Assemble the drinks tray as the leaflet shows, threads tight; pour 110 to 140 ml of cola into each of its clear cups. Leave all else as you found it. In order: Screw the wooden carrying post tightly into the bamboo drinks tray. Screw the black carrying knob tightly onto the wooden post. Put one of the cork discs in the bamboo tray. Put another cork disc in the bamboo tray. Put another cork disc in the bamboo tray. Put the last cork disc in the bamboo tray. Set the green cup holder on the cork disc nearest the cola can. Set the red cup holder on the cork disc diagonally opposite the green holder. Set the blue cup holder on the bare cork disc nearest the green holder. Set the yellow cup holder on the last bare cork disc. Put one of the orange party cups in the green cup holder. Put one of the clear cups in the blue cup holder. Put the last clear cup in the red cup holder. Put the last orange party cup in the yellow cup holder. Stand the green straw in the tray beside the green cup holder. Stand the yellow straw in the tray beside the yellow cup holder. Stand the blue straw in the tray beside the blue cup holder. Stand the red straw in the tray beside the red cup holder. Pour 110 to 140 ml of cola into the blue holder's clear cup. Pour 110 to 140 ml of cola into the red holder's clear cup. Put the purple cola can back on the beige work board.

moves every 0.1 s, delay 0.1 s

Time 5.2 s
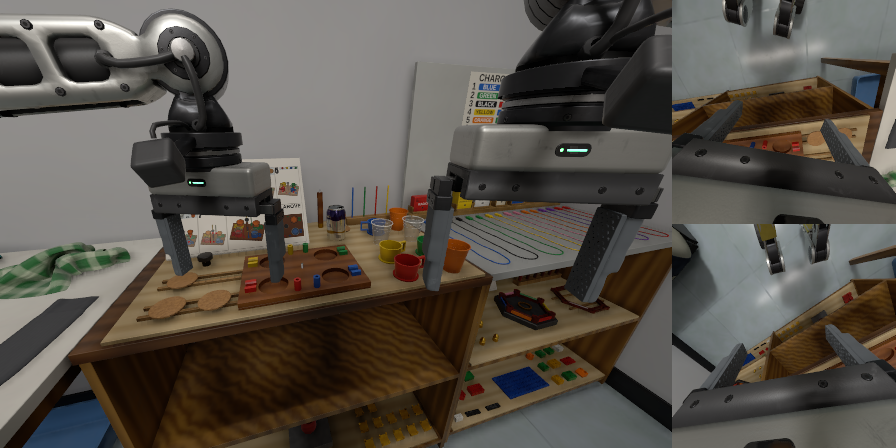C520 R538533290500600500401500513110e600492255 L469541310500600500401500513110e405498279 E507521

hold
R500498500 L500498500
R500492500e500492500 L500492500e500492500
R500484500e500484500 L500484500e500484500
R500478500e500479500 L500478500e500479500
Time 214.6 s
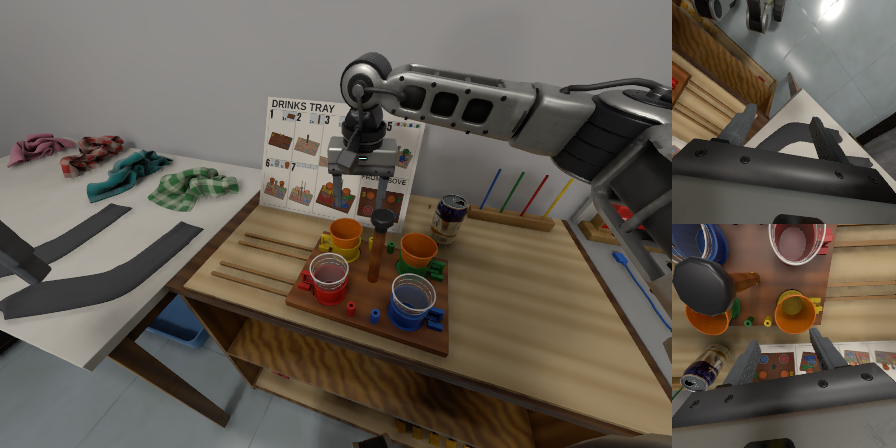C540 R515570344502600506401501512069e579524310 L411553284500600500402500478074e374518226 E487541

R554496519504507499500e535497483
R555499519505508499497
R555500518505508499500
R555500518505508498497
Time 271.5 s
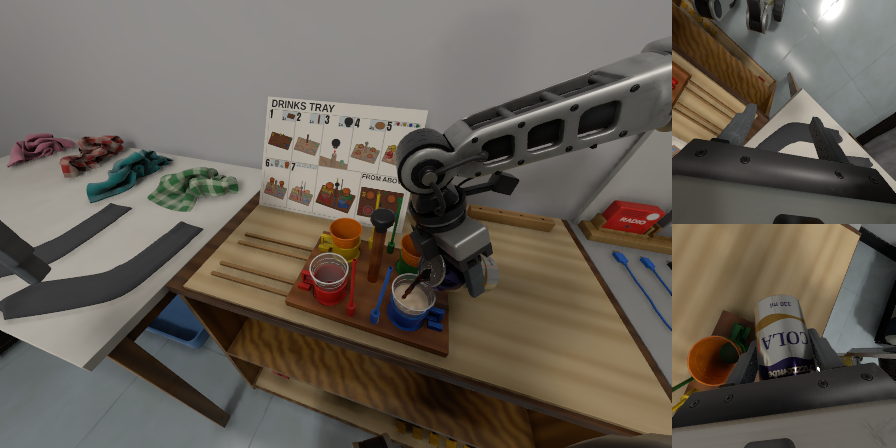C540 R552580306546588490527475407064e592503298 L411552284500600500402500478074e374518226 E487541

R500498500501500498500
R500498500500500498500
R500499500500500498500
R500499500500500498500
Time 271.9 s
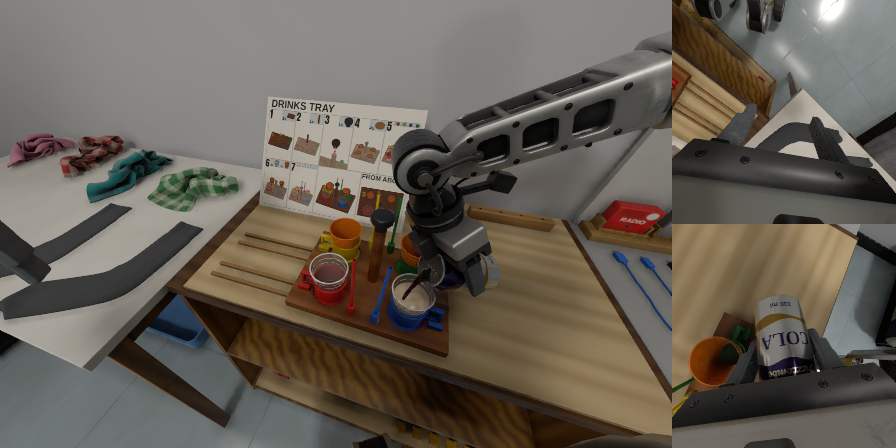C540 R552580306548587491527475407064e590502299 L411552284500600500402500478074e374518226 E487541

R500498499500500498500
R500498499501500498500
R500498500501500498500
R500498500500500498500
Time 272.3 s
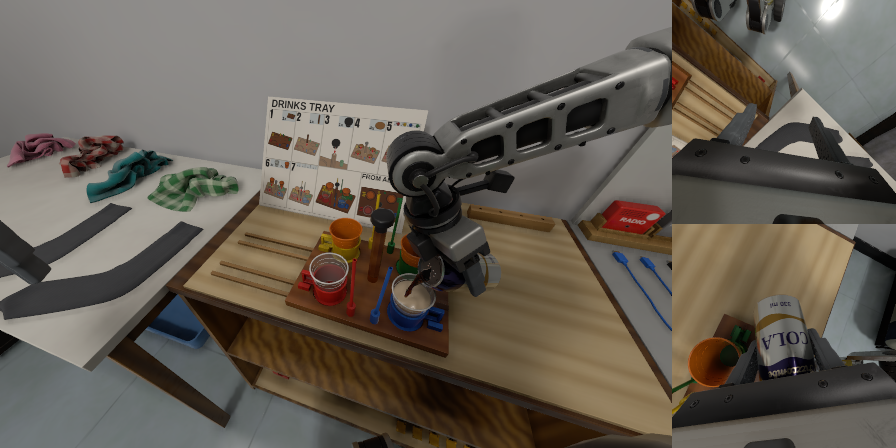C540 R552579306551586491526475407064e589502300 L411552284500600500402500478074e374518226 E487541

R500498500500500498500
hold
R500498500501500498500
hold
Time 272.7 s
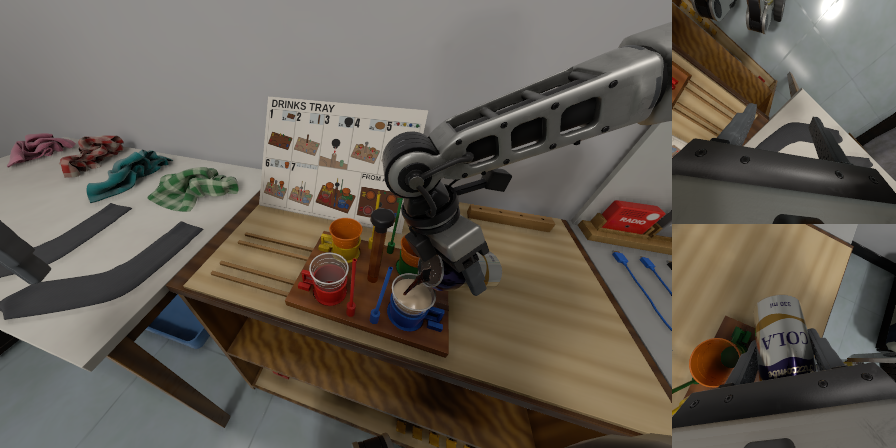C540 R552579306553585491525475407064e588501300 L411553284500600500402500478074e374518226 E487541

R500497500500500498500
R499498500500500499500
R498503500499500505500
R497508499497500512500
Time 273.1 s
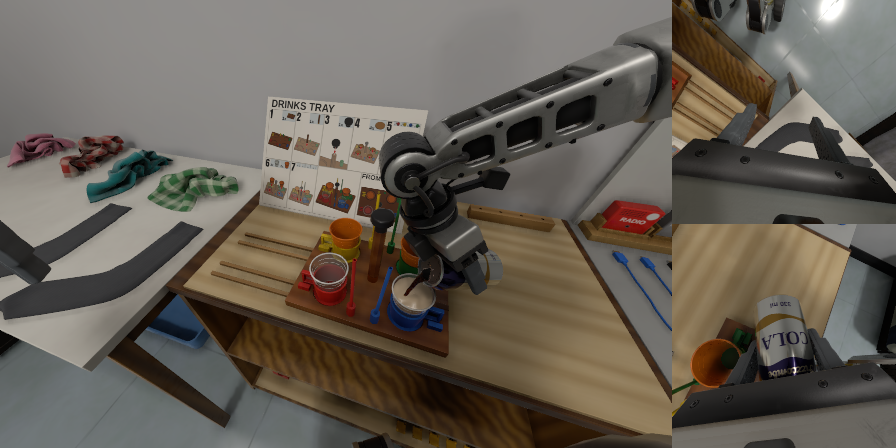C540 R552578306555583492525475406064e586501301 L411552284500600500402500478074e374518226 E487541

R497508499496500519500
R496505499496500522500
R495502499496500524500
R494499499496500523500
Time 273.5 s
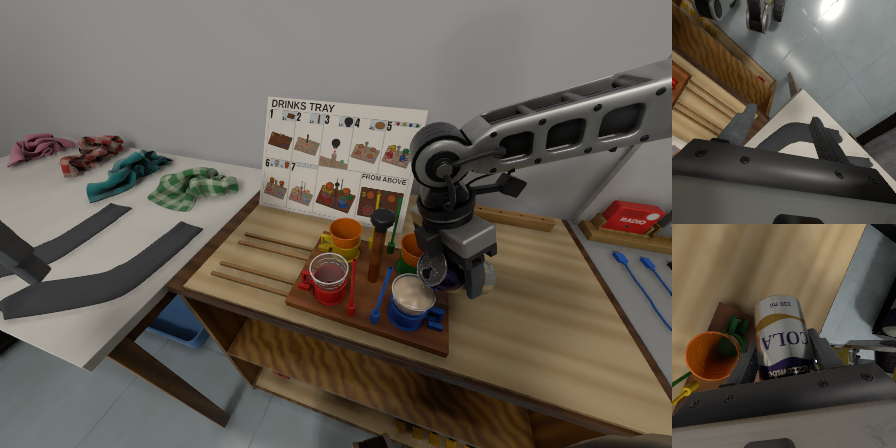C540 R550581305532594487531477408064e599506295 L411552284500600500402500478074e374518226 E487541

R495497499496500520500e526513478
R495497499497500515500
R497498500498500508500
hold
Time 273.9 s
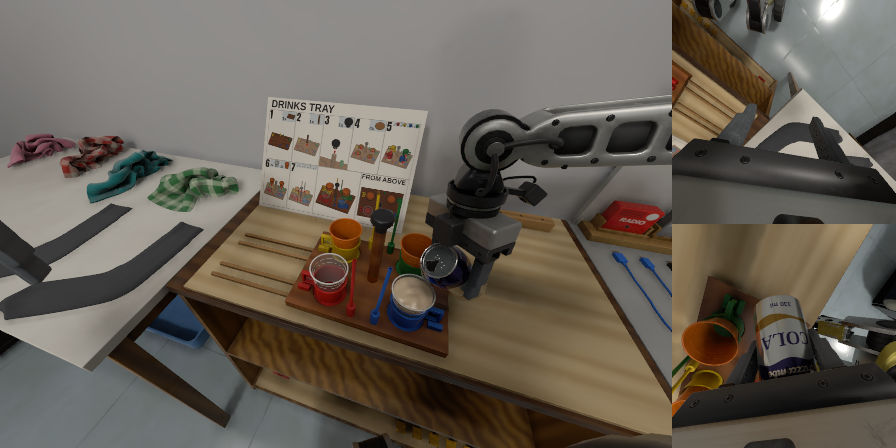C540 R548581305502598482537482409064e611513285 L411553284500600500402500478074e374518226 E487541

hold
hold
hold
hold
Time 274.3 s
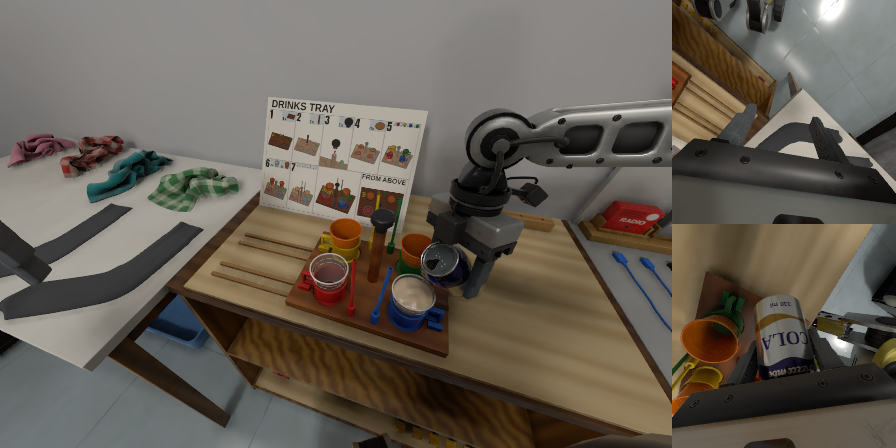C540 R548581305500598481538482409064e612513285 L411553284500600500402500478074e374518226 E487541

hold
hold
hold
hold
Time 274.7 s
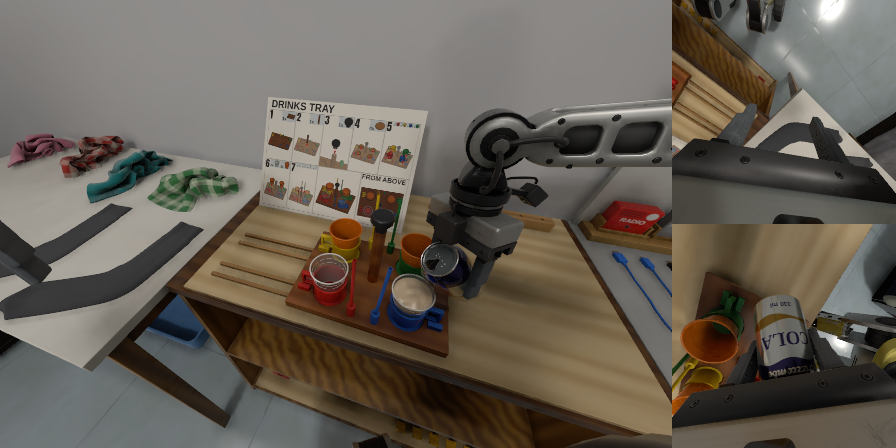C540 R548581305501598481538482409064e612513285 L411553284500600500402500478074e374518226 E487541

hold
hold
hold
hold
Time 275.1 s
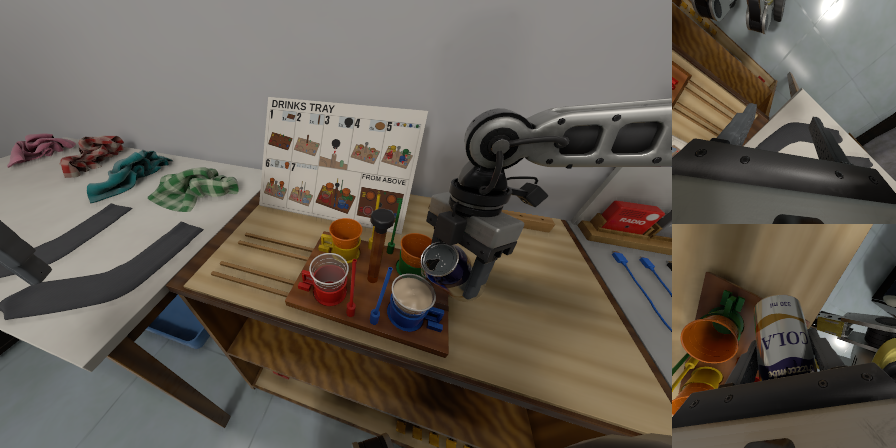C540 R548581305501598481538482409064e612513285 L411553284500600500402500478074e374518226 E487541

hold
R500494500500499500500
R500487500500497500500
R500476500500494500500
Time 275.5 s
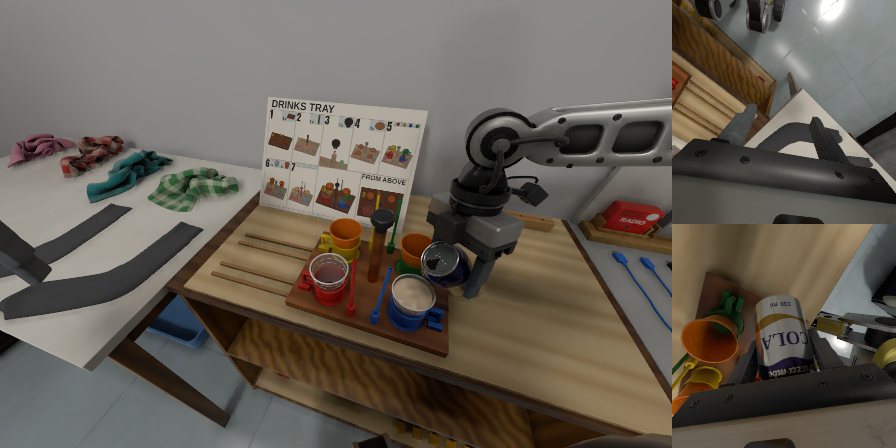C540 R548580305501598481538482409064e612513285 L411553284500600500402500478074e374518226 E487541

R500467500500490500500
R499458500500486500500
R497453499500483500500
R489455498500481500500e486477504
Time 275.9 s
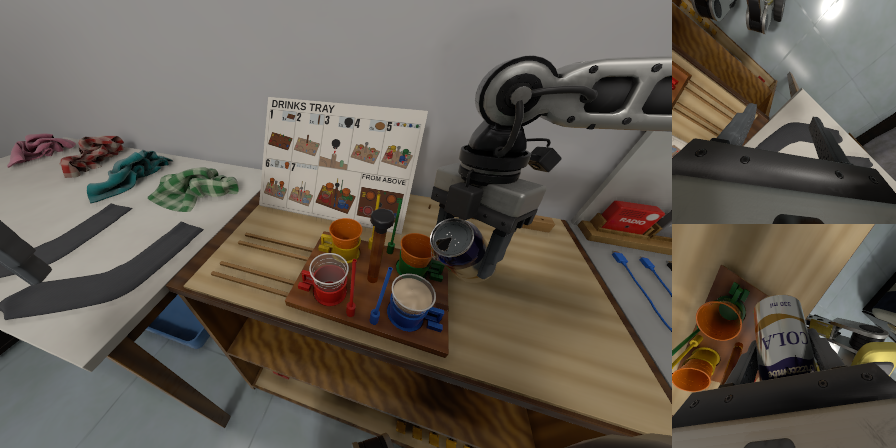C540 R548566305503598482551483416064e611509284 L411553284500600500402500478074e374518226 E487541

R480461497500479500500e478473509
R468471495500477500500
R458482494500476500500
R453492496500475500500
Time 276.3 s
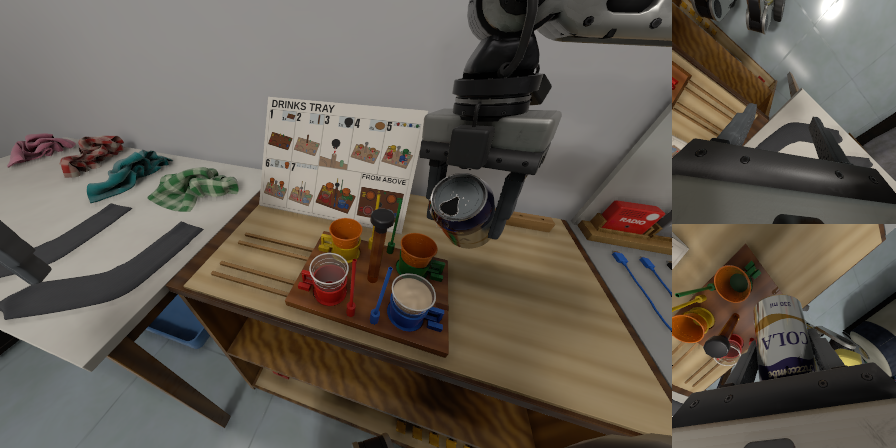C540 R539549304508598484575483436064e602499288 L411553284500600500402500478074e374518226 E487541

R451498499500473500500
R451500507500472500500
R453500516500473500500
R457501526500473501500e454501516
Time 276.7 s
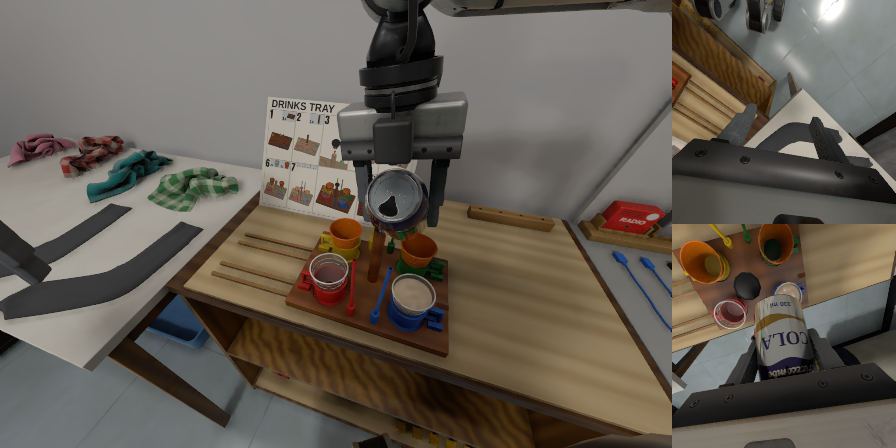C540 R518547304515598488594482471064e581492298 L411553284500600500402500478074e374518226 E487541

R462502534500473501500e458504513
R467506538500474501500
R471512538501475500500
R477523533501477500500
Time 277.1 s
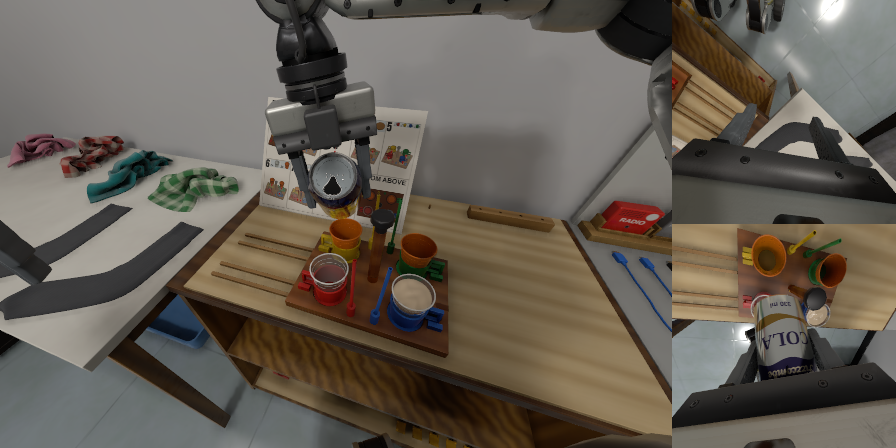C540 R501548317518598494598482512064e561494305 L411553284500600500402500478074e374518226 E487541

R483534525501479501500
R491543516501480501500
R497548508501481500500
R500545504501485500500
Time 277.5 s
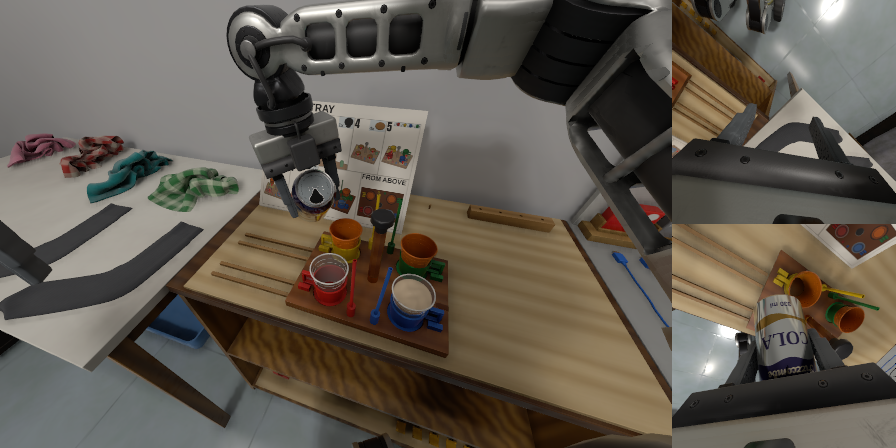C540 R493562327519598500588483543064e552503309 L411553284500600500402500478074e374518226 E487541

R501537502501489500500
R501525501500493501500
R501516500500496500500
hold
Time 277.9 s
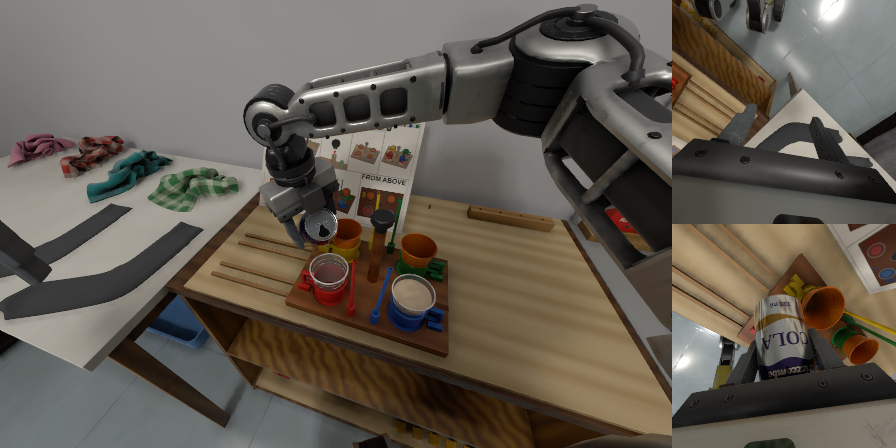C540 R493578328518598504579483559064e552511312 L411553284500600500402500478074e374518226 E487541

R500502500
hold
R500499500
R500499500500500501500
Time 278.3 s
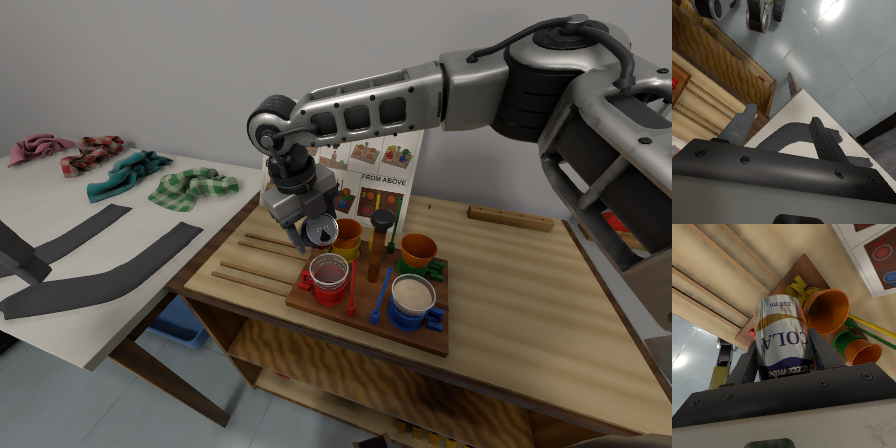C540 R493580328519598505578482560064e552512312 L411553284500600500402500478074e374518226 E487541

hold
hold
hold
R499502501506500502500
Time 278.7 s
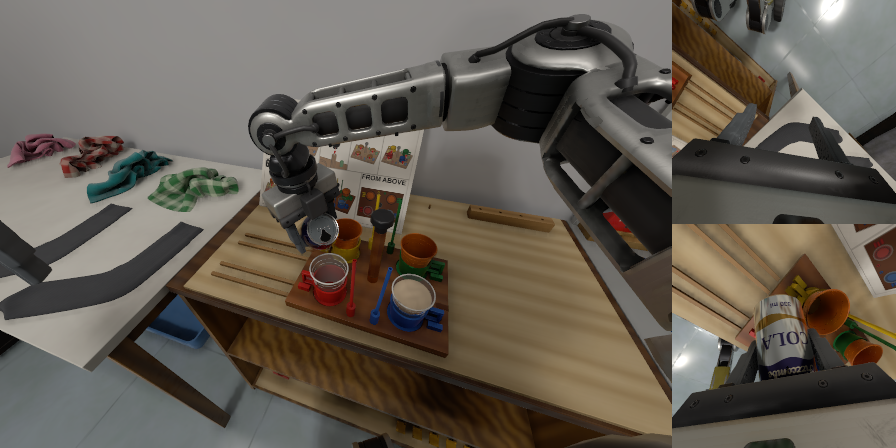C540 R493580328518598505578483560064e552512312 L411553284500600500402500478074e374518226 E487541

R498504504512500506500
R497502506519500509500e513490497
R497499507524500512500e514485495
R497496505527500513500e514486495
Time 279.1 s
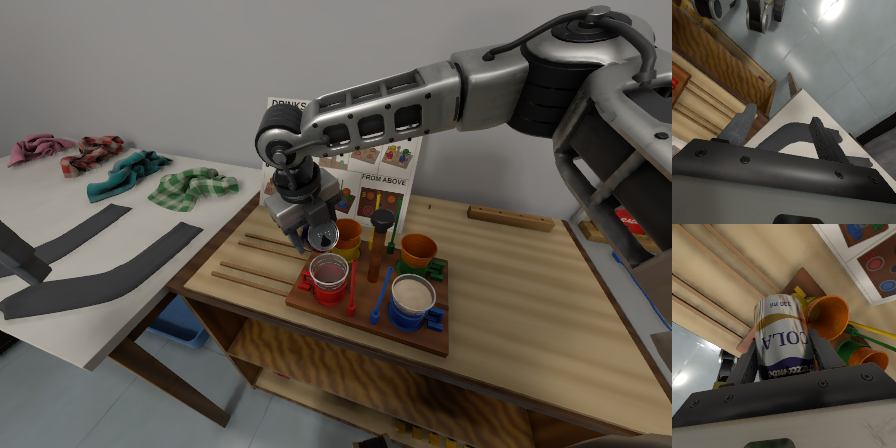C540 R492582330510597522580479556064e556510312 L411553284500600500402500478074e374518226 E487541

R498494503525500513500
R498494502518500510500
R499495502511500506500
R500496501506500503500
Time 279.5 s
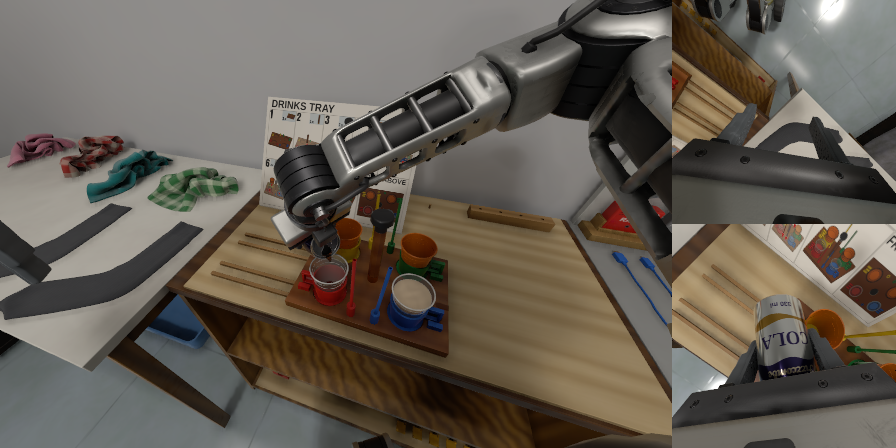C540 R491580332494584554584475548064e560506310 L411553284500600500402500478074e374518226 E487541

R500498501503500501500
R500499501502500500500
R500499500502500501500
R500499499502500501500
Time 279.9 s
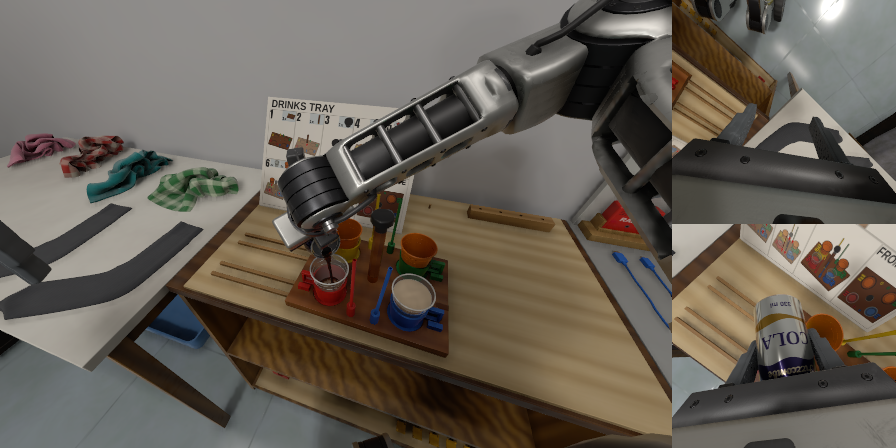C540 R491579332491580559585475547064e561505310 L411553284500600500402500478074e374518226 E487541

R500499500502500501500
R500499500502500500500
R501498499502500500500
R500498499502500501500
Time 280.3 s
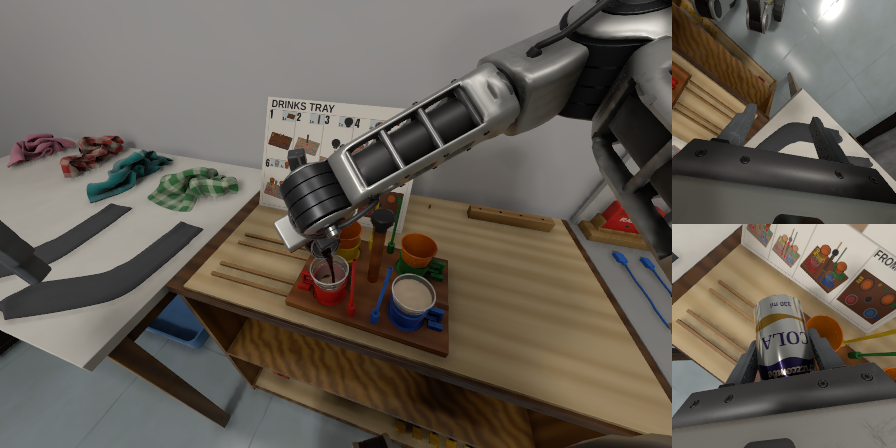C540 R491578332490578562585474546064e561506310 L411553284500600500402500478074e374518226 E487541

R500498500
R500499500502500501500
R500498500502500501500
R500499499502500501500
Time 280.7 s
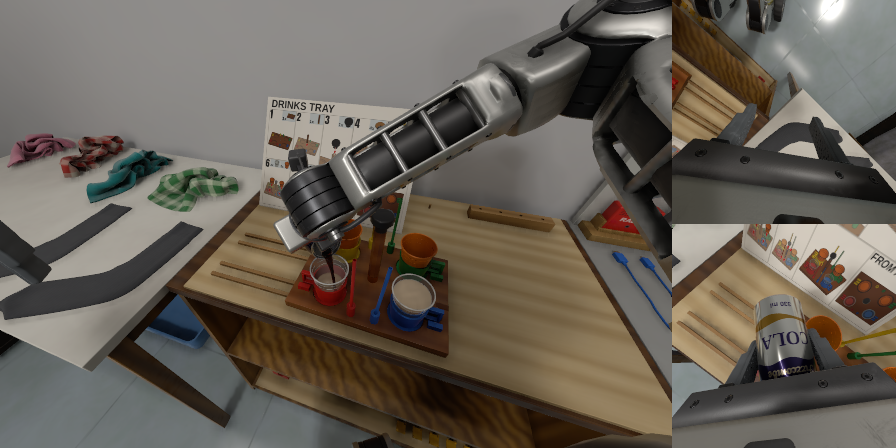C540 R491578332489576564585474545064e561505310 L411553284500600500402500478074e374518226 E487541

R500499500502500501500
R500499500502500501500
R500498500502500501500
R500498500502500501500
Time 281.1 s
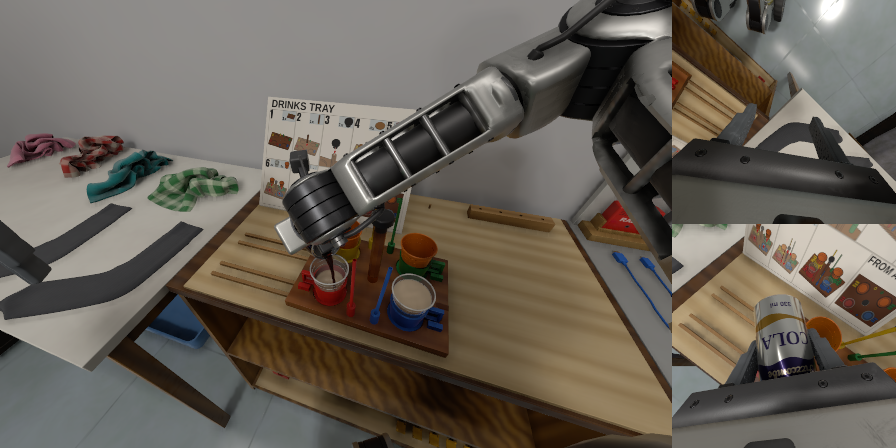C540 R491577332488574566586474545064e561506310 L411553284500600500402500478074e374518226 E487541

R500498500502500501500
R500499499502500501500
R500499499502500501500
hold
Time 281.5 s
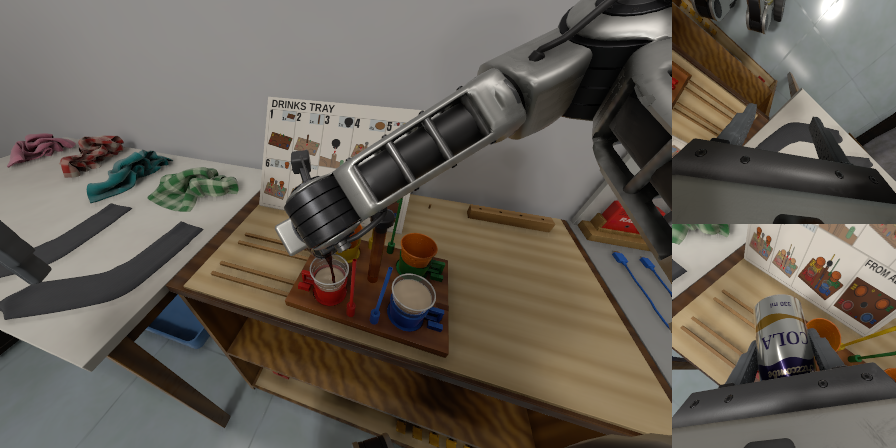C540 R491577332487572568586474544064e561506310 L411553284500600500402500478074e374518226 E487541

R500499500501500501500
R501498500502500501500
R501498500502500501500
R500498500502500501500
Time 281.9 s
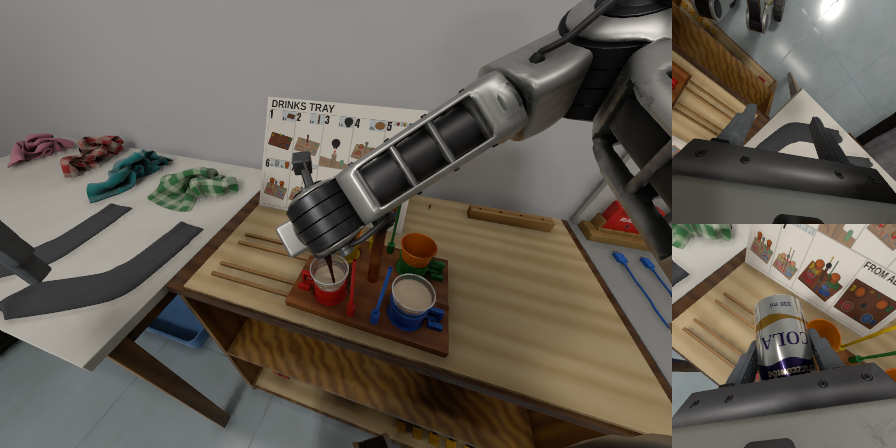C540 R491576332486570570586474543064e561506310 L411553284500600500402500478074e374518226 E487541

R500499499502500501500e497497499
R500499499502500501500
R500498500503500501500
R500498500
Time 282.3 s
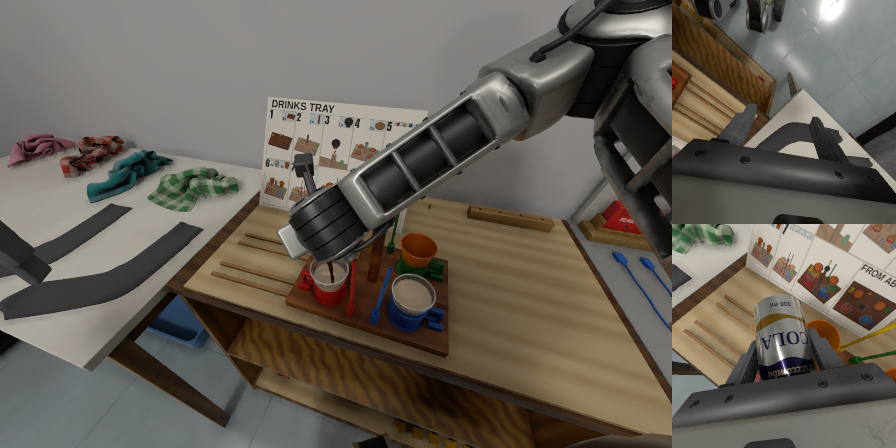C540 R491576331485568572587474542064e561505310 L411553284500600500402500478074e374518226 E487541

R500499499502500501500
R500498499502500501500
R500498499502500501500
R500498500502500501500
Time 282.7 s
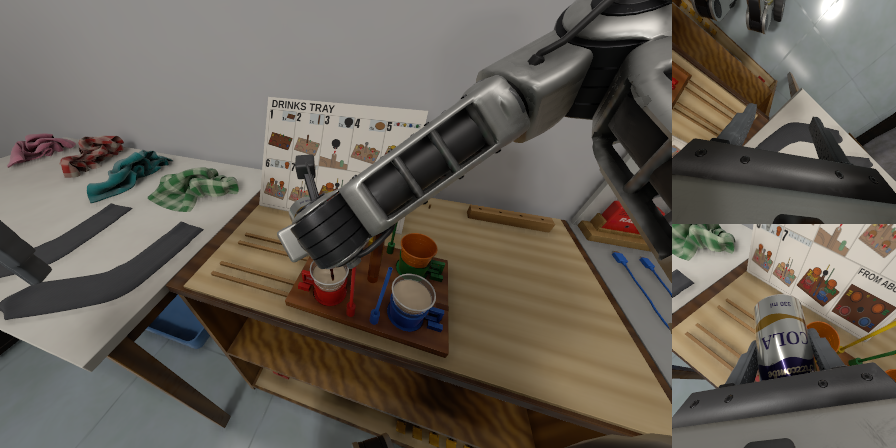C540 R491575331484565574587474541064e560505310 L411553284500600500402500478074e374518226 E487541

R501499500503500501500
R501499500503500501500
R500499499502500501500
R500498499502500501500
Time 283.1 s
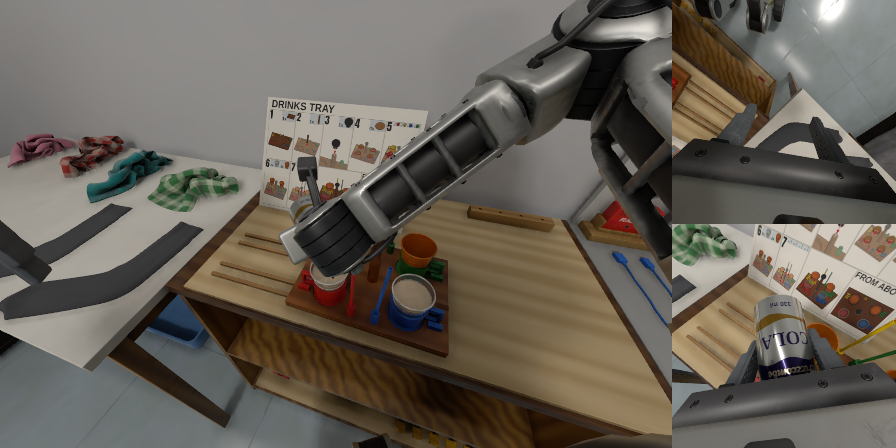C540 R491575331483562577588474540064e560506310 L411553284500600500402500478074e374518226 E487541

R500498499502500501500
hold
R501501500
R501504500495500498500
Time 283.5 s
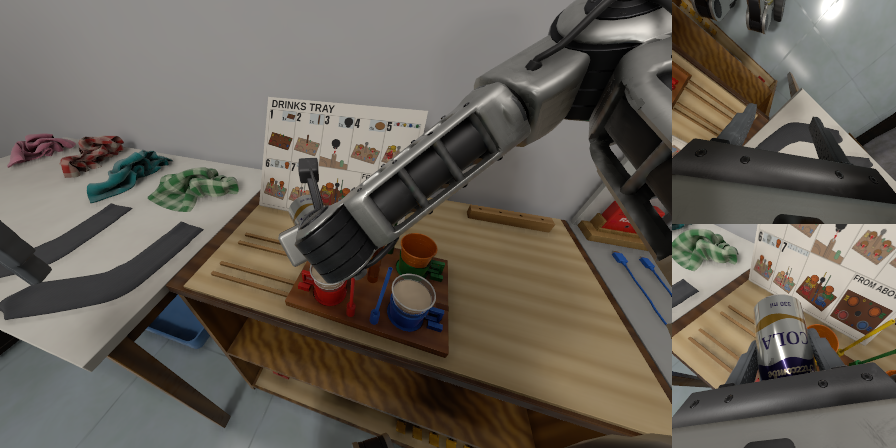C540 R491574331482560578588474540064e560506310 L411553284500600500402500478074e374518226 E487541

R500507500489500495500
R500509501485500492500
R500510501481500490500
R500510500478500489500
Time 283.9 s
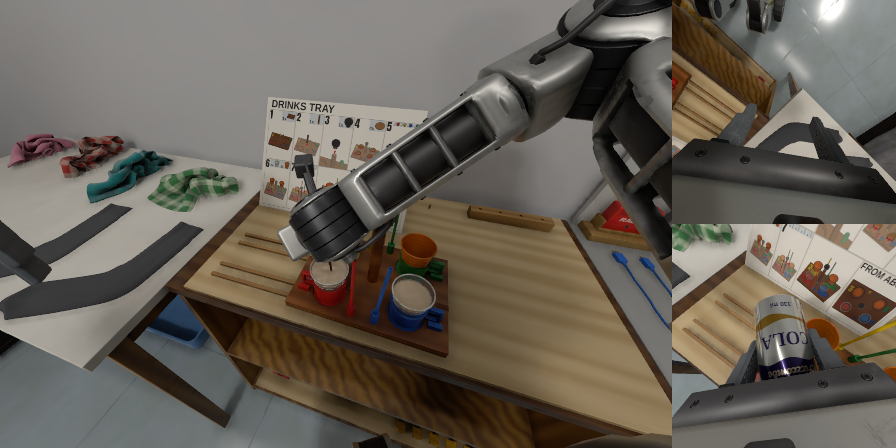C540 R491577331487571569586474543064e561506310 L411553284500600500402500478074e374518226 E487541

R499509500477500489500
R500508498477500489500e490502501
R501506497477500489500
R502502496478500489500
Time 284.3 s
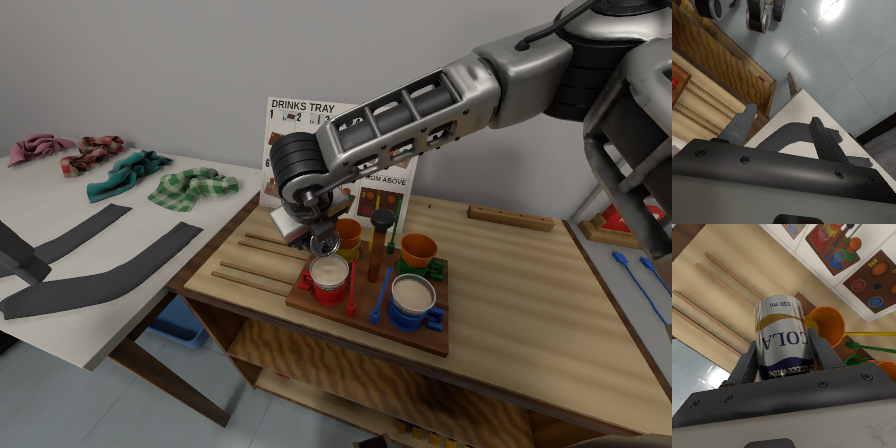C540 R491581331501591541582476552064e559506310 L411553284500600500402500478074e374518226 E487541

R502500494480500490500
R502498494483500492500
R502497496487500494500
R502497498493500496500
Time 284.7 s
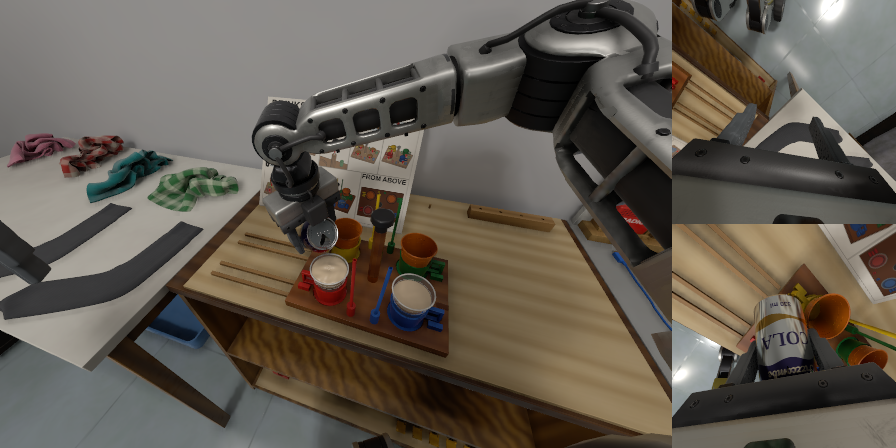C540 R492581329515598511579481559064e553509311 L411553284500600500402500478074e374518226 E487541

R501499499
R500500500500500500500
hold
R500500500
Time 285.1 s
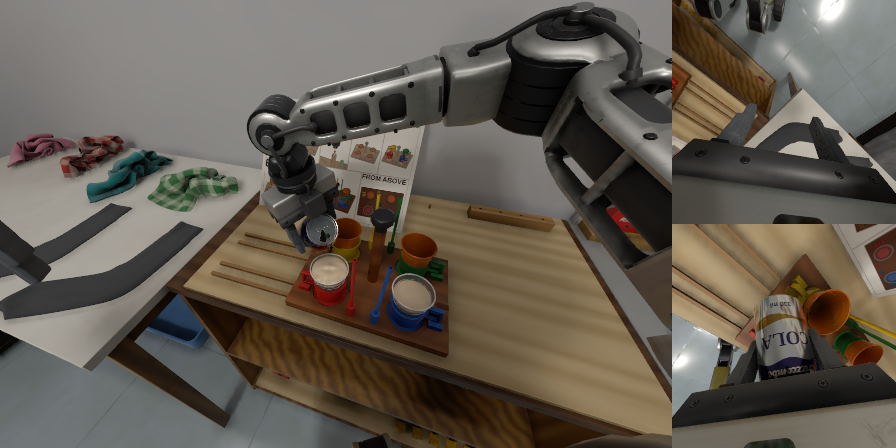C540 R493580328518598505578483560064e552510312 L411552284500600500402500478074e374518226 E487541

hold
hold
hold
hold
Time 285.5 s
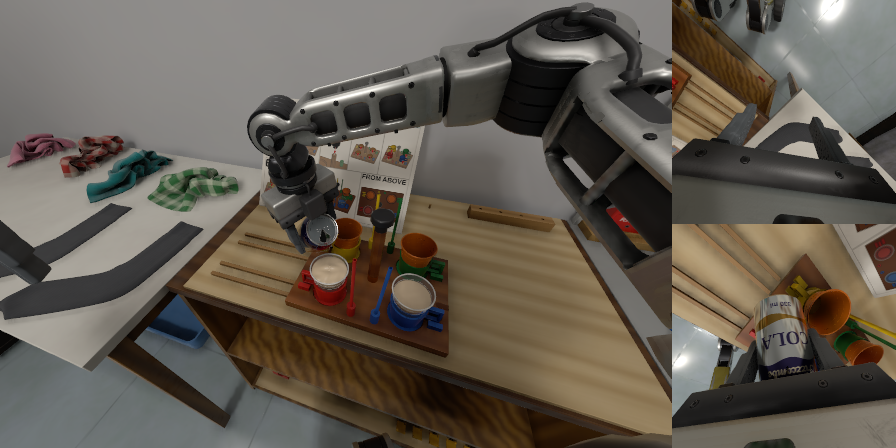C540 R493580328518598505578483560064e552510312 L411553284500600500402500478074e374518226 E487541

R500493500499499500500
R501484501499498499500
R505471504497497498500
R510462508496495498500
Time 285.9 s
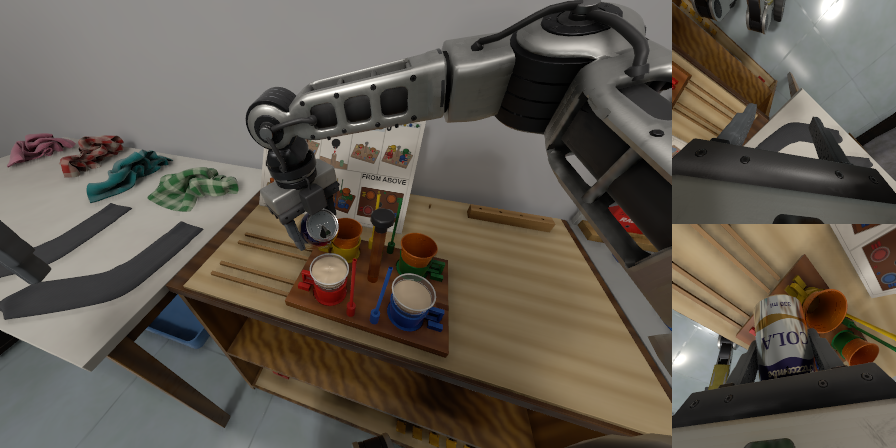C540 R493577328518598504577483561064e552509311 L411553284500600500402500478074e374518226 E487541

R519461517494493497500
R528466526493491496500
R534478532493490495500
R539489535493489495500
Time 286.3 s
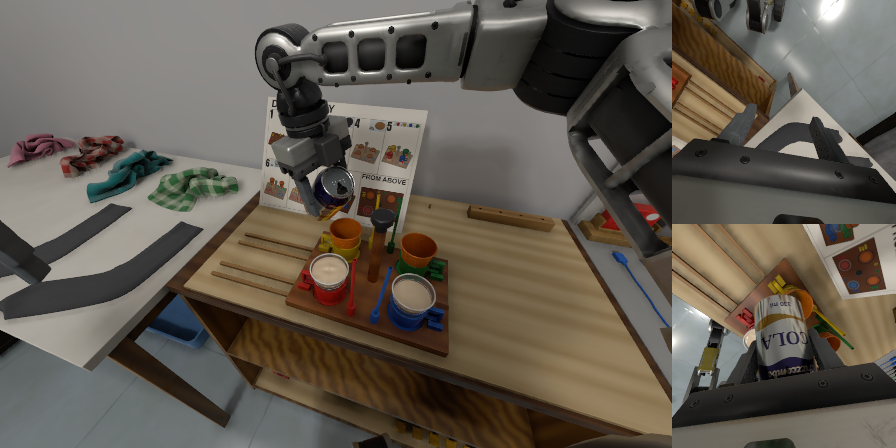C540 R501561336522597498570485570064e555504310 L411553284500600500402500478074e374518226 E487541

R543496535492488494500e506503501
R547499533492488493500e503497499
R550499527492487492500e506498499
R553498521493487491500e511501500
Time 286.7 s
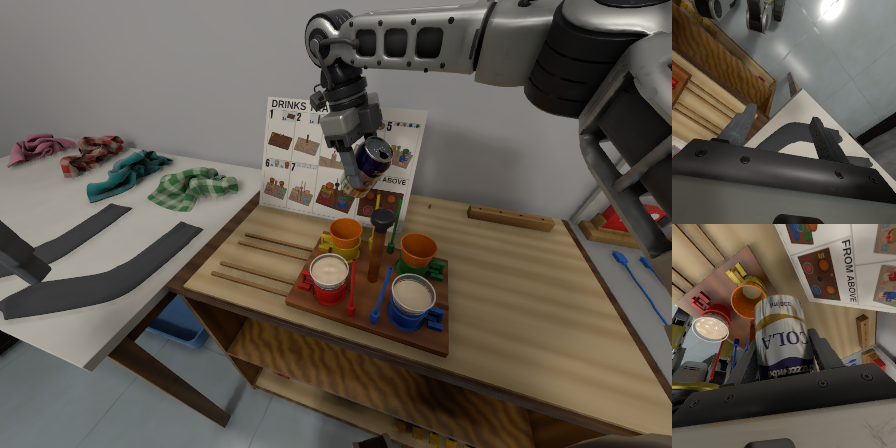C540 R519558350532594491556490582064e558505310 L411553284500600500402500478074e374518226 E487541

R556499514493487491500
R557499509493487491500
R557501504494487491500
R556506500494488490500
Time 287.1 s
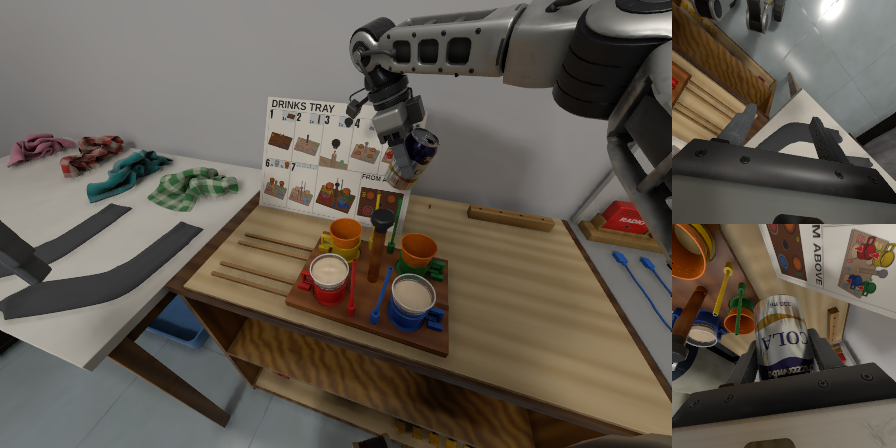C540 R544558357546588488537494593064e566505309 L411553284500600500402500478074e374518226 E487541

R552516499495489490500
R544528499496489491500
R531540500496490492500
R519548500497491492500
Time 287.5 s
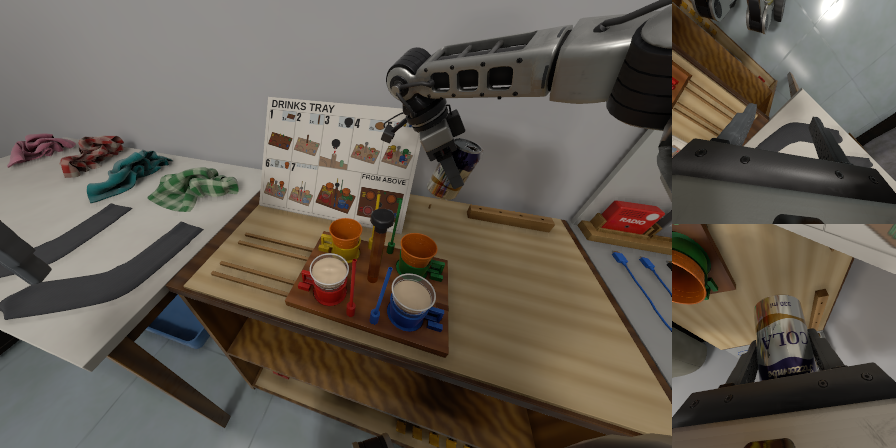C540 R566565357560580491519497598064e578508307 L411553284500600500402500478074e374518226 E487541

R509551501498492493500
R504550501499493494500
R501541501499496496500
R500530500500498498500
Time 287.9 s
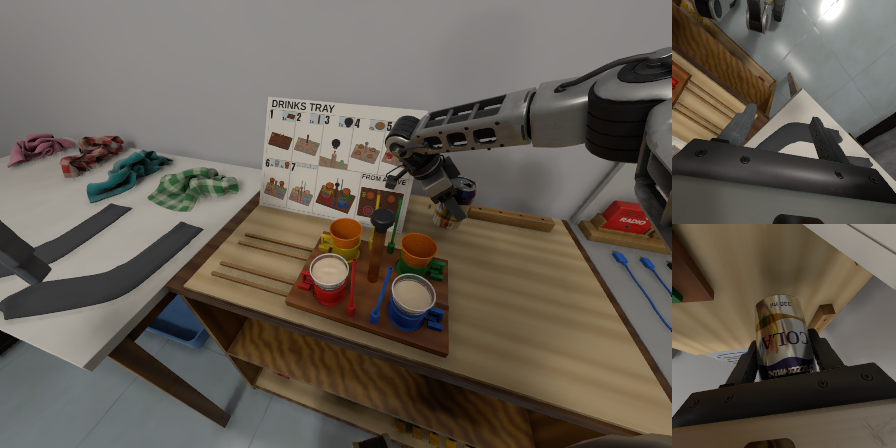C540 R572587357569572496507499600064e578518310 L411553284500600500402500478074e374518226 E487541

R499519500
R499511500500499500522
R500504500
hold
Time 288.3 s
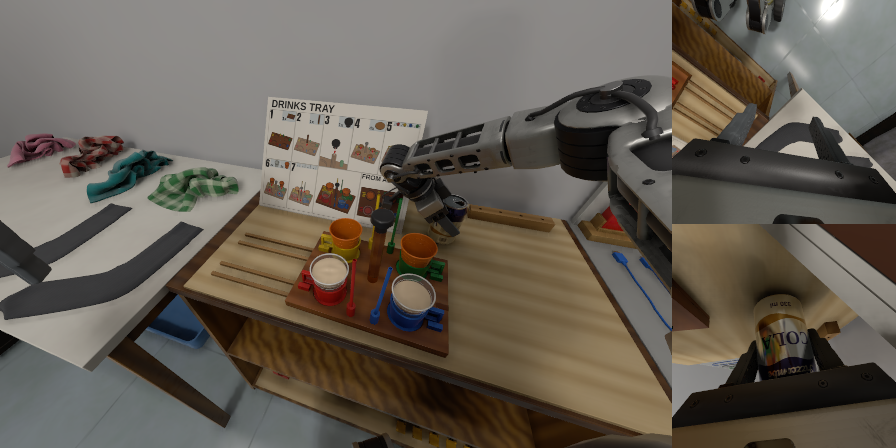C540 R572596357570571497505500600076e575523311 L411553284500600500402500478074e374518226 E487541

hold
hold
hold
R495495500
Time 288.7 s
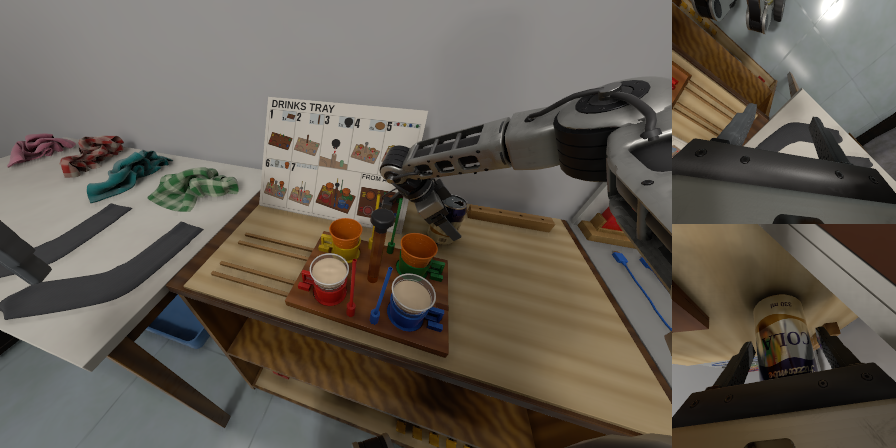C540 R572596357570571497504500600086e576523311 L411553284500600500402500478074e374518226 E487541

R488488501
R479479501
R474473501
R474473502500497501500
